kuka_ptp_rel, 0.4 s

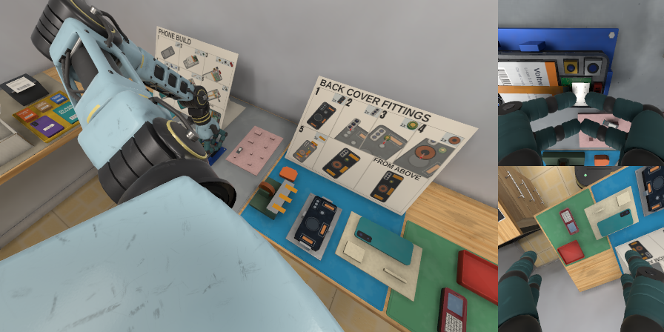R joints 106 31 -91 74 -79 101 134, 545 -164 332, 0 0 -100, 0 100 0, 112, tips 19 -66 131, 19 66 131, -19 66 131, -19 -66 131. L joints 29 108 -82 96 -52 39 -11, 244 550 26, 9 -20 -97, 91 41 0, 8, tips 19 12 109, 19 -13 109, -19 -7 108, -19 7 108. Torso joints 737. Base. Head 58 55. Camera 91 62 624, 30 48 -82, 85 -53 0

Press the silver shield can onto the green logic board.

R: PTP_REL {A1 0.02, A2 0.08, A3 0.01, A4 0.11, A5 0.01, A6 0.00, A7 0.04}
L: PTP_REL {A1 0.03, A2 0.25, A3 0.10, A4 0.21, A5 -0.02, A6 0.10, A7 0.07}
L: GRIP(17.5)
L: SET_thumb({thumb_x 0.0, thumb_y 1.5, thumb_z 0.1})
L: SET_index({index_x 0.0, index_y -2.9, index_z 0.4})
L: SET_middle({middle_x 0.0, middle_y -1.7, middle_z 0.1})
L: SET_ring({ring_x 0.0, ring_y 1.5, ring_z 0.0})
